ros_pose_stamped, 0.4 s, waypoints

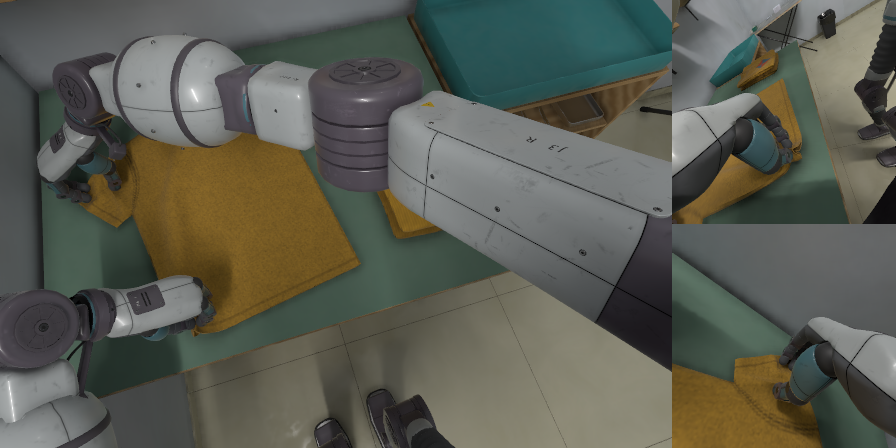R 727 308 21, 0 1 -100, 7 100 1, 35, tips 21 31 154, 29 87 155, 6 86 155. L 398 204 52, 0 0 -100, -14 99 0, 0, tips 23 -48 152, 30 -67 153, 6 -55 151. Base. Camera 212 43 721, 34 -17 -93, -42 -91 2
right_pose: {position: {x: 0.7269, y: 0.3081, z: 0.0214}, orientation: {x: -0.035, y: -0.999, z: -0.003, w: 0.000}}
right_gripper: {position: 0.0351}
right_thumb: {thumb_x: 0.0210, thumb_y: 0.0309, thumb_z: 0.1535}
right_index: {index_x: 0.0294, index_y: 0.0870, index_z: 0.1550}
right_middle: {middle_x: 0.0057, middle_y: 0.0859, middle_z: 0.1548}
left_pose: {position: {x: 0.3982, y: 0.2036, z: 0.0525}, orientation: {x: -0.073, y: 0.997, z: -0.001, w: 0.000}}
left_gripper: {position: 0.0000}
left_thumb: {thumb_x: 0.0235, thumb_y: -0.0479, thumb_z: 0.1517}
left_index: {index_x: 0.0304, index_y: -0.0665, index_z: 0.1533}
left_middle: {middle_x: 0.0063, middle_y: -0.0550, middle_z: 0.1514}
base: {forward: 0.0000, left: 0.0000, turn_left: 0.000}

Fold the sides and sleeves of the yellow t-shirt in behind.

right_pose: {position: {x: 0.7266, y: 0.3005, z: 0.0168}, orientation: {x: -0.035, y: -0.999, z: 0.002, w: 0.001}}
right_gripper: {position: 0.0220}
right_thumb: {thumb_x: 0.0210, thumb_y: 0.0384, thumb_z: 0.1537}
right_index: {index_x: 0.0294, index_y: 0.0838, index_z: 0.1545}
right_middle: {middle_x: 0.0058, middle_y: 0.0763, middle_z: 0.1549}
left_pose: {position: {x: 0.3989, y: 0.2033, z: 0.0527}, orientation: {x: -0.073, y: 0.997, z: 0.000, w: 0.000}}
left_thumb: {thumb_x: 0.0239, thumb_y: -0.0678, thumb_z: 0.1437}
left_index: {index_x: 0.0294, index_y: -0.0526, index_z: 0.1473}
left_middle: {middle_x: 0.0066, middle_y: -0.0521, middle_z: 0.1496}
base: {forward: 0.0002, left: 0.0000, turn_left: 0.000}
